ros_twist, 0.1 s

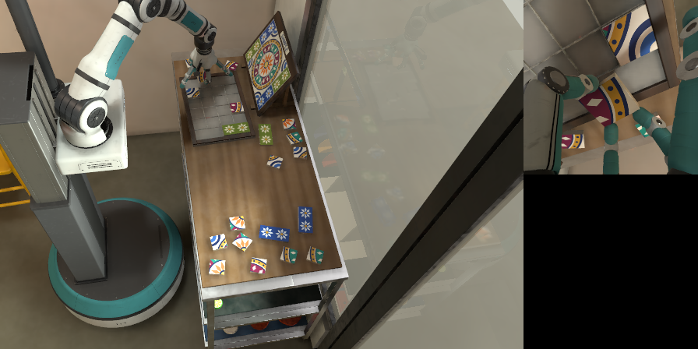R 466 422 81, -2 10 -100, -21 97 10, 54, tips 0 -35 147, 101 -33 139, 21 29 146, -20 28 146, -105 -34 136. Base. Camera 313 -1005 1539, 17 52 -83, 98 -18 9

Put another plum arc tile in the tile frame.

twist: {linear: {x: -0.104, y: -0.218, z: -0.030}, angular: {x: 0.14, y: 0.03, z: -0.33}}
gripper: {position: 0.039}
thumb: {thumb_x: 0.000, thumb_y: 0.000, thumb_z: 0.000}
index: {index_x: 0.000, index_y: 0.000, index_z: 0.000}
middle: {middle_x: 0.000, middle_y: 0.000, middle_z: 0.000}
ring: {ring_x: 0.000, ring_y: 0.000, ring_z: 0.000}
little: {little_x: 0.000, little_y: 0.000, little_z: 0.000}
cmd_vel: {linear: {x: 0.000, y: 0.000}, angular: {z: 0.00}}
